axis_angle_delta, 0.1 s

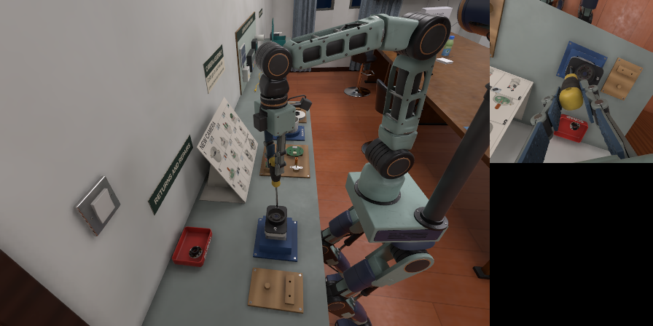R 400 102 294, -2 0 -100, -50 87 1, 31. Base. Camera 438 656 731, 7 -79 -61, -100 -3 -7

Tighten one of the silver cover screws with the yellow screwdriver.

position: 0.1 -0.3 -0.2; rotation: -0.02 -0.02 -1.00 28.0; gripper: 0.0
base: 0.0 0.0 0.0
